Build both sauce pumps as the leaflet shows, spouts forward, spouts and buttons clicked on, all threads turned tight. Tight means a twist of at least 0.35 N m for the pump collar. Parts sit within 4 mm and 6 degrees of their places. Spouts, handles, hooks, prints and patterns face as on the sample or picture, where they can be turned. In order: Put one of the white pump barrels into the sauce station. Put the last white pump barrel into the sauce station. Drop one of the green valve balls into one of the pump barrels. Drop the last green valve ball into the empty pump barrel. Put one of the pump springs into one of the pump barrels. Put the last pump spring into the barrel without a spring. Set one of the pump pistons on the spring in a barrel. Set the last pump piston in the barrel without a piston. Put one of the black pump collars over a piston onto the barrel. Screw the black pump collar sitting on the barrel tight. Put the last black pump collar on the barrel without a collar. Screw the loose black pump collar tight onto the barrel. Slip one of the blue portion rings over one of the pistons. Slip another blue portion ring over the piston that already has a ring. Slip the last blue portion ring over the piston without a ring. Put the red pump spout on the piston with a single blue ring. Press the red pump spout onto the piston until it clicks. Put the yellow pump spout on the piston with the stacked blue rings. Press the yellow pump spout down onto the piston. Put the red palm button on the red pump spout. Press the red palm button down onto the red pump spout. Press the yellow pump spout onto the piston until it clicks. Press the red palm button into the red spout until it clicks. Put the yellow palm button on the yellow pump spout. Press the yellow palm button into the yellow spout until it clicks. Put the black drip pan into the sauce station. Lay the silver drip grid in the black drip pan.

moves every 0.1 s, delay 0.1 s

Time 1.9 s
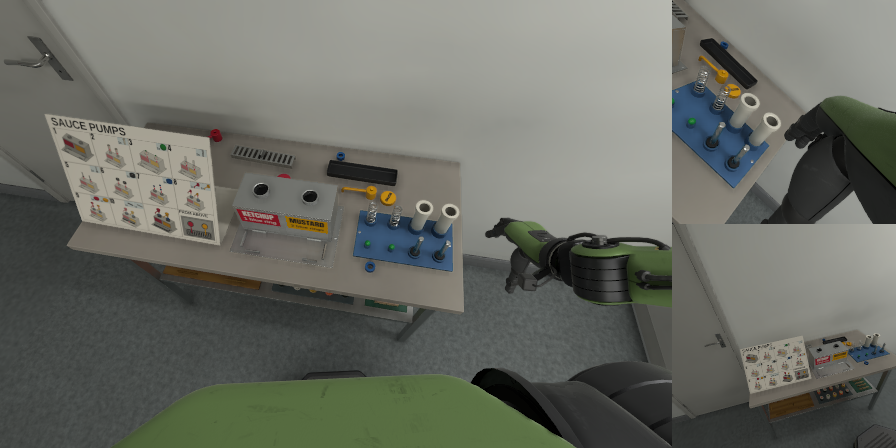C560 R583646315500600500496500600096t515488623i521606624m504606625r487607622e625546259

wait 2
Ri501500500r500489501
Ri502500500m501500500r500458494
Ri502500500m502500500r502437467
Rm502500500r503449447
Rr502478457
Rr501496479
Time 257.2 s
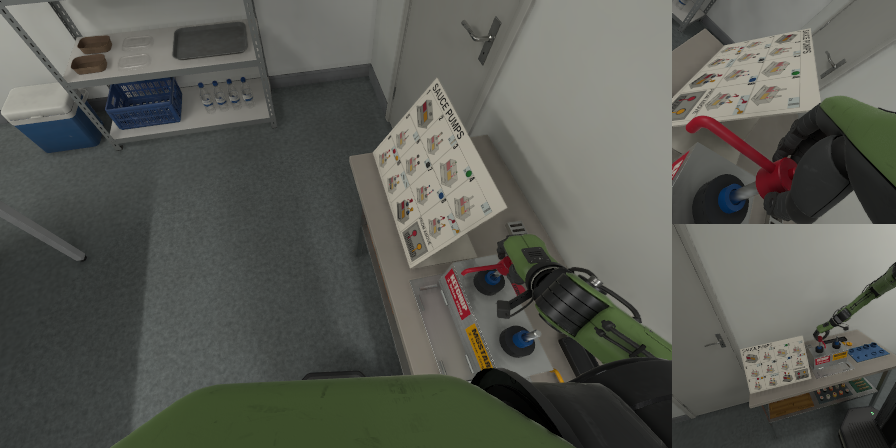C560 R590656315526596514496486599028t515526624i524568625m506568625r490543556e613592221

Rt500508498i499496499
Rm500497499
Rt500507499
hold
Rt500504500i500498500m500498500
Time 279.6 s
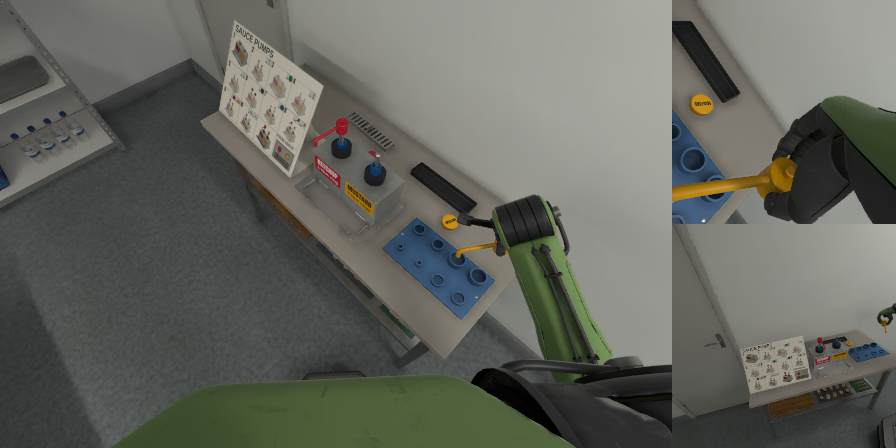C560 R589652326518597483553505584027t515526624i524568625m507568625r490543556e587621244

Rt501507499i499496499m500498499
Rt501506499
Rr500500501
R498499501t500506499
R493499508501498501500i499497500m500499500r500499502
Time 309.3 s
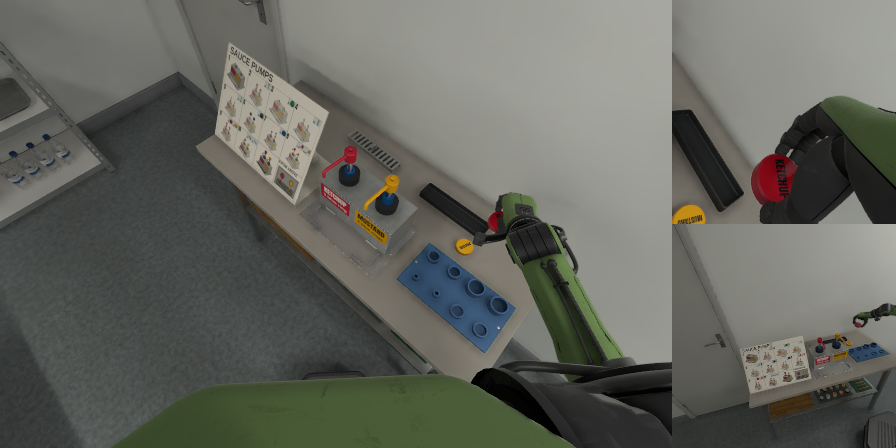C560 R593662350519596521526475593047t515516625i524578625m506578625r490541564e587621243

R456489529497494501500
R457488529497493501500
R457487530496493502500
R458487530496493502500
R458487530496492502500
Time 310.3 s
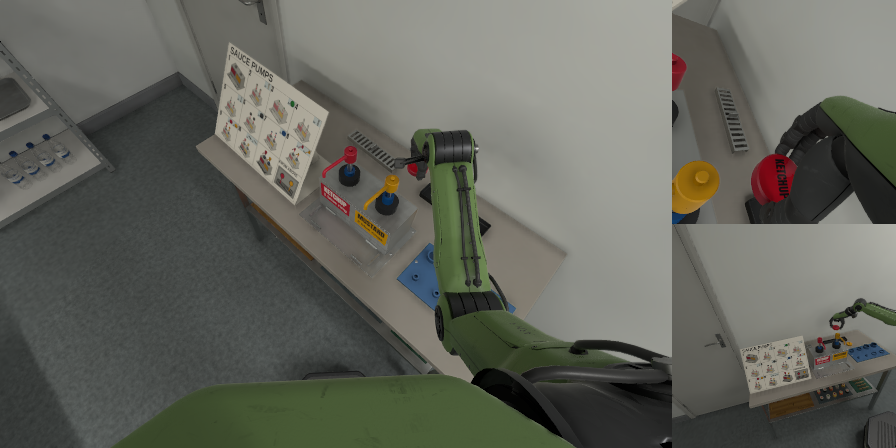C560 R546649382507599509500491600047t515516625i524578625m506578625r490541564e548621283

R454489524496491504500
R452489522496491504500
R452489520495491504500
R453490517495491503500
R457494513496492502500
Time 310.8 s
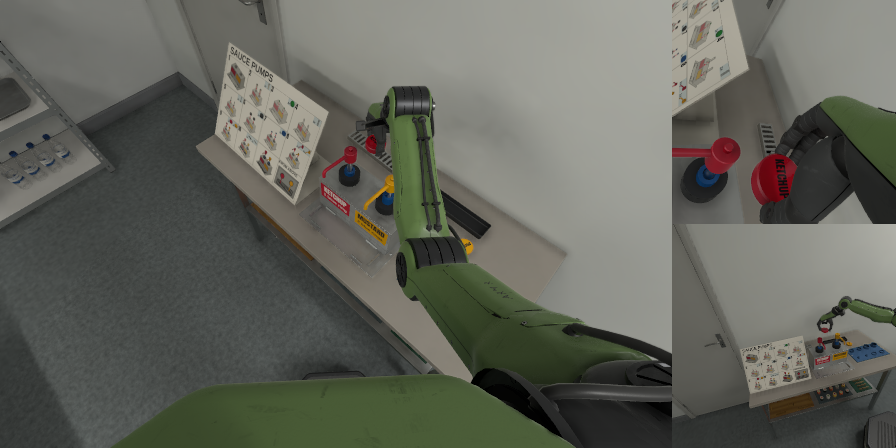C560 R520643393500600500483500599047t515516625i524578625m506578625r490541564e534609299

R467501508498494502500
R480506504499496501500
R491505501
hold
hold
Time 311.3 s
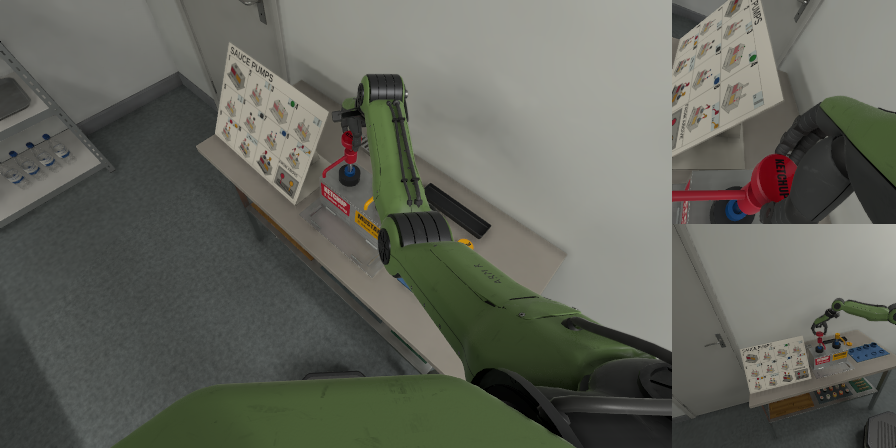C560 R510644396499600497476502597047t515516625i524578625m506578625r490541564e529604303

hold
hold
R499506499
R499512499500501501500
R500514499
R501512500
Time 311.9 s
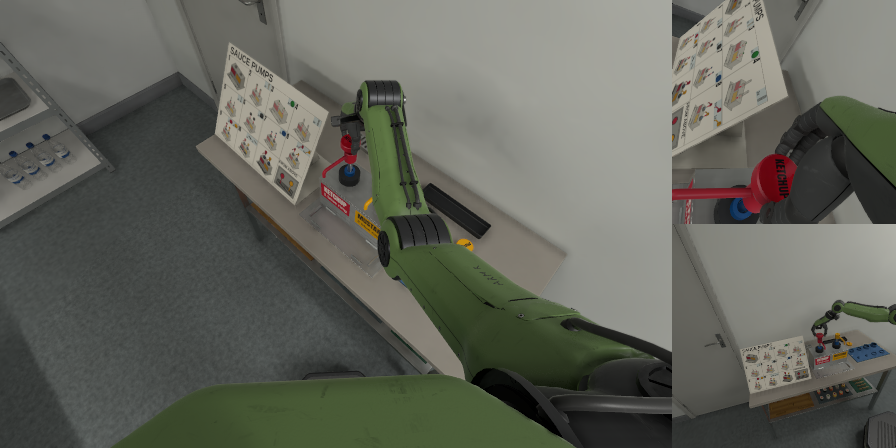C560 R510648396498600497477502597047t515516625i524578625m506578625r490541564e529605302

R500510500
R500508500500500500500
R500505500
hold
hold
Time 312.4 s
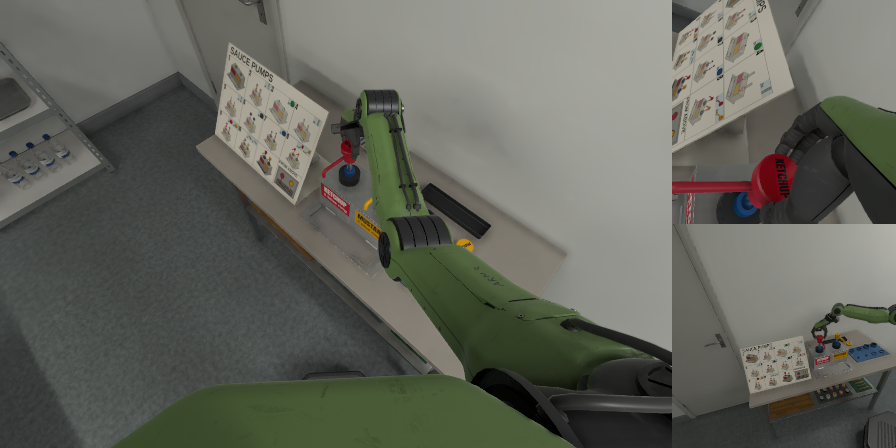C560 R510652396498600497478502597047t515516625i524578625m506578625r490541564e529605302

Rt500502500
Rt500501500i500499500m500499500
Rt500499500i500501500m500501500
Rt500498500i500503500m500503500
Rt500496500i500504500m500504500
Rt500496500i500504500m500504500
Rm500502500r500500501
Ri500501500
Rr500500502
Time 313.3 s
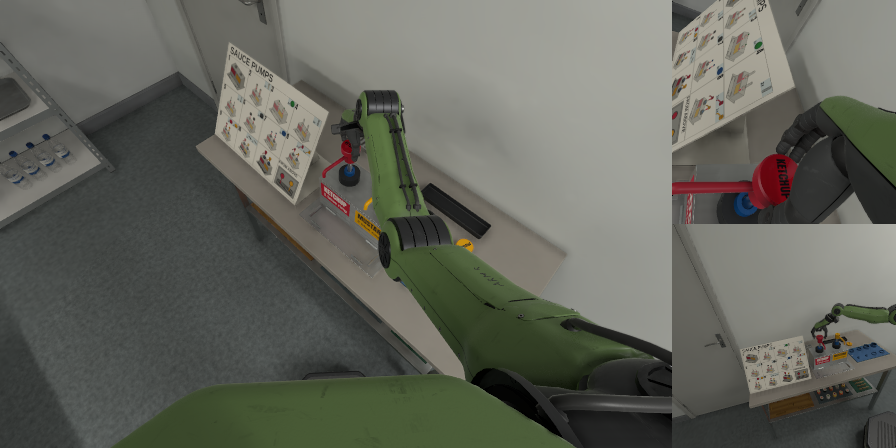C560 R510652396498600497478502597056t515511625i524583626m506582625r490541564e529605302

hold
R500499500
R500494499
R500489499
R500487499502499500500
R500488499
R500493498501500500500
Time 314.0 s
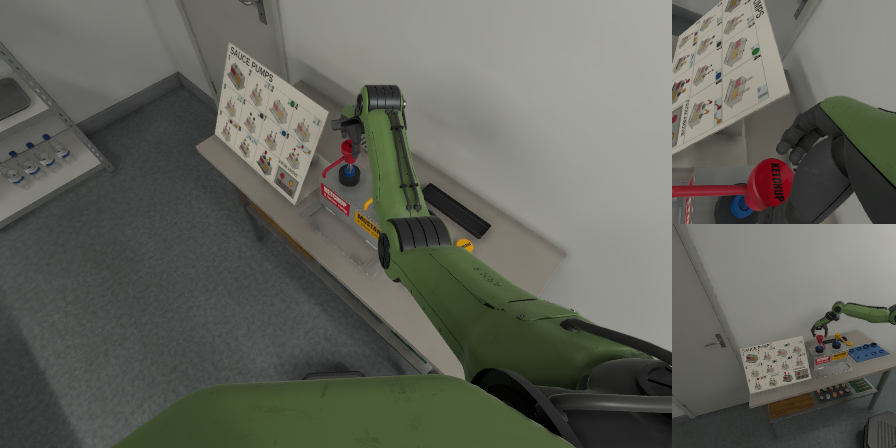C560 R510648395498600499477501597056t515511625i524583626m506582625r490541566e529606301

hold
hold
hold
Rt500508500i500492500m500492500
Rt500511500i500488500m500488500
Rt500511500i500488500m500488500
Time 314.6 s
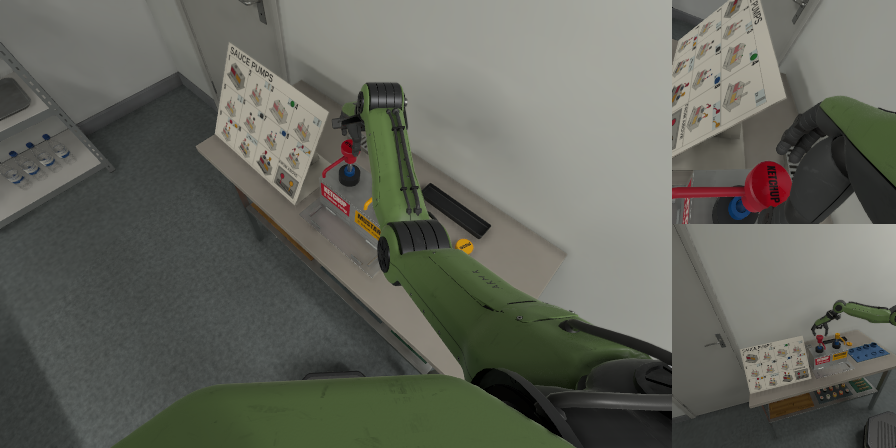C560 R510646395498600500477500597053t515512625i524581626m506581625r490541566e529607300

Rt500511500i500487500m500488500
Rt500512500i500488500m500489500
Rt500510500i500494500m500495500
Ri500496500m500496500
Rt500503499i499497500
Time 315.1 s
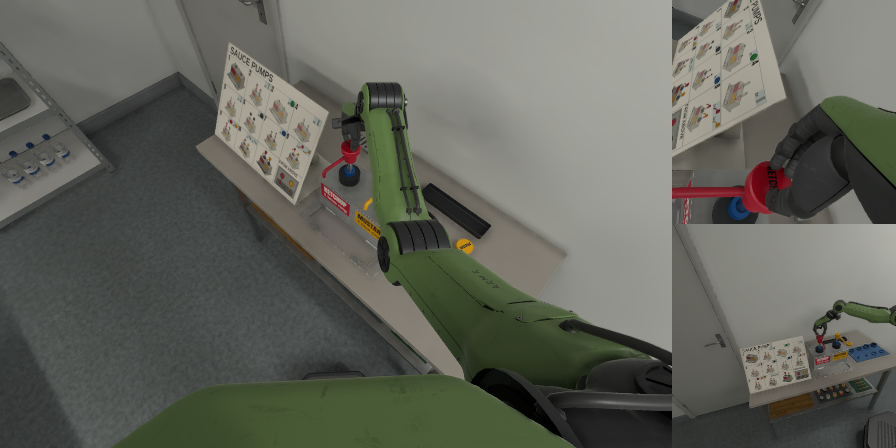C560 R510646395498600500477500597016t515531625i524562626m506562625r490541566e529607300

Ri500499500
hold
hold
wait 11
R500502501
R500506501
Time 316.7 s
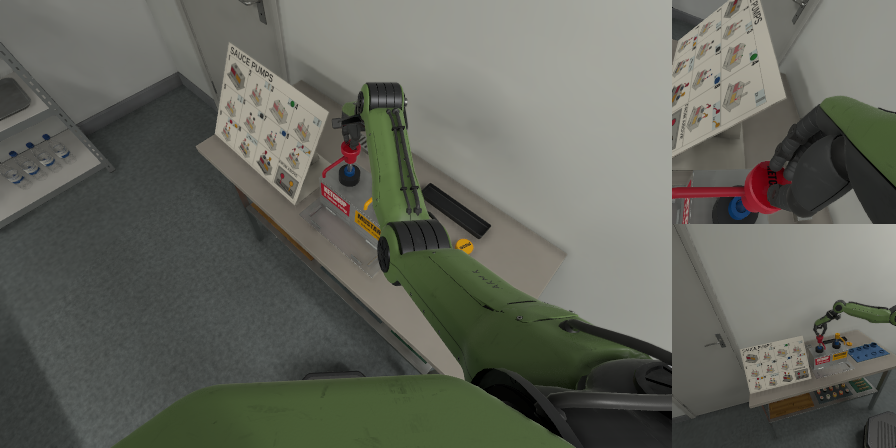C560 R510647395498600500477500597012t515533624i524561626m506560625r490541566e529607301

R500509501
R500511501
R500512500
R500517499
R500519499t500500501
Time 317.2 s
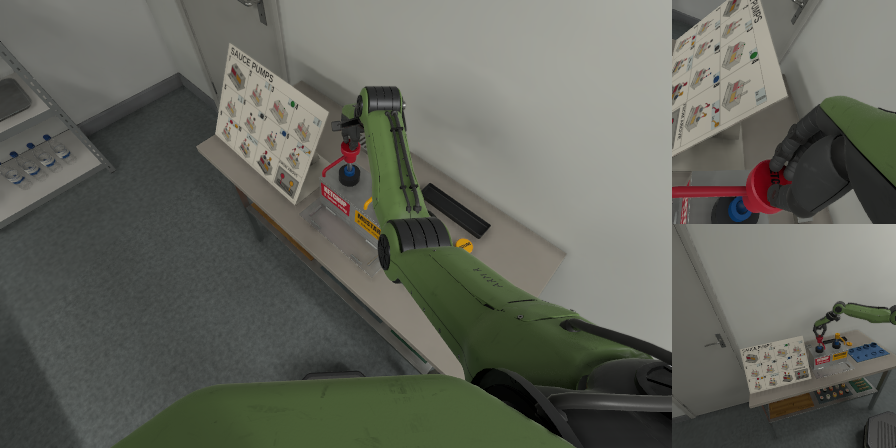C560 R510648397498600501477498597012t515533624i524560626m506560625r490541566e529606303

R501519499i499500500m501500500
R501514499
R501506499
R501499500
R501492500
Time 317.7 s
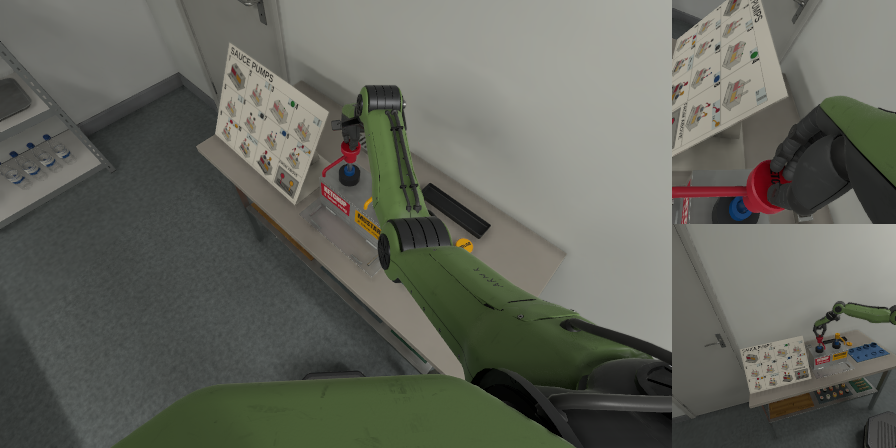C560 R510648396498600500477500597011t515534625i523560626m507560625r490541566e529606302

R500489499
R499492498i501500500m499500500
hold
hold
hold
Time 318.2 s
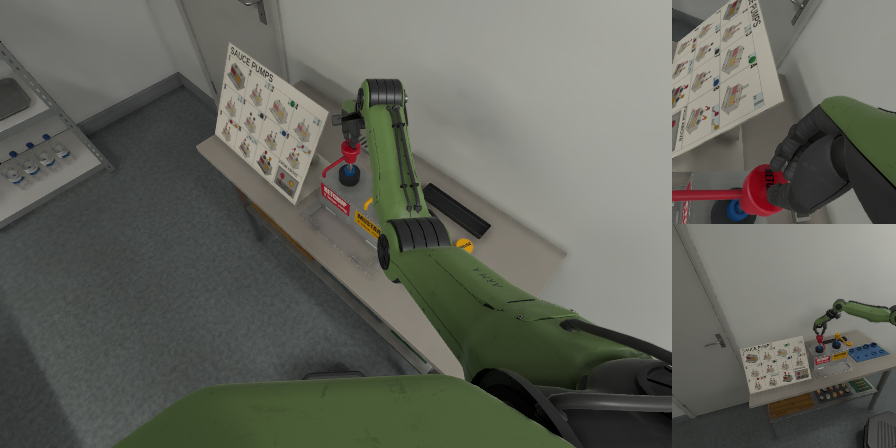C560 R510645396498600500477500597012t515533625i524560626m506560625r490541566e529606301

hold
R500504499
R500508499
R501510499
R501510500
